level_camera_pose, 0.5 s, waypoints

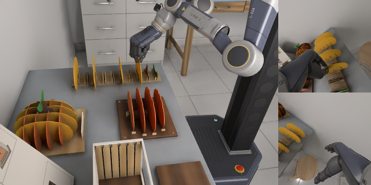R -59 287 1035, 0 100 0, -100 0 -8, 96, tips 15 -12 123, 21 106 124, 4 106 125, -13 107 122, -28 104 102. L 9 454 821, -6 100 -2, 95 7 29, 0, tips 15 -39 124, 17 -52 125, 6 -43 73, -10 -40 65, -21 -39 59. Base. Camera 539, 2 60 80, 100 -3 0
R485572509500600500400500492096t500500500i500500500m500500500r500500500l500500500 L502613455494600498595507529000t500500500i500500500m500500500r500500500l500500500 B500500500

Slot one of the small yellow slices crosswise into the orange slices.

L502603455t501493498i501507497m500500494r500500494l500500495
